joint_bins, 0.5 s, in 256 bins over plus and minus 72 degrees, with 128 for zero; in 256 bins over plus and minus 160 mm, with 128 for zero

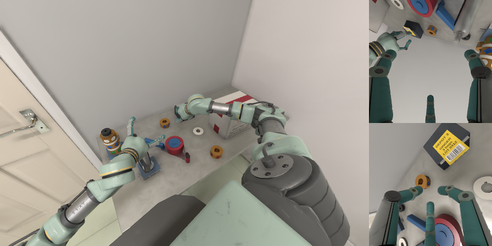R joints 41 64 -52 96 58 -61 -128, 592 -467 930, 66 -10 -75, -76 -6 -65, 36, tips 0 -27 147, 22 13 146, -22 13 147. L joints 49 5 -72 113 28 -82 39, 497 -188 1035, 68 -61 -41, 12 63 -76, 142, tips 0 82 147, 71 -41 146, -71 -41 146. Torso joints 442. Base. Head -41 43. Camera 88 -58 1482, 54 -48 -69, -66 -75 0

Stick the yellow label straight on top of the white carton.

90 133 154 123 63 164 172 66 128 128 128 128 128 128 128 128 128 128 128 128 128 128 128 128 255 128 128 128 128 128 128 128 128 128 128 128 128 128 128 128
